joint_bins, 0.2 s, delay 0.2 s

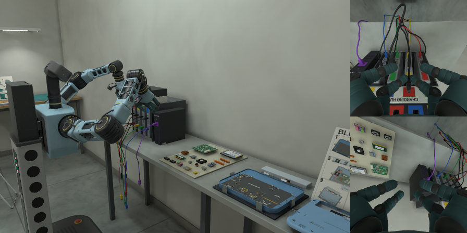R joints 140 80 -96 110 107 -96 -75, 434 -336 1015, 49 18 -85, -34 94 0, 36, tips 19 -26 111, 19 26 111, -19 18 131, -19 -18 131. L joints 130 16 -94 77 113 -98 -29, 481 31 1014, 25 0 -97, 1 100 0, 37, tips 19 27 111, 19 -26 111, -19 -8 128, -19 9 128. Torso joints 473. Base. Camera -317 -1495 1324, 60 77 -24, 79 -62 -1

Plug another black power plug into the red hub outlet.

128 128 128 128 128 128 128 83 128 128 128 128 128 128 128 128 128 128 128 128 128 127 128 127 128 128 128 85 128 128 128 128 128 128 128 128 128 128 128 128 128 128 128 128
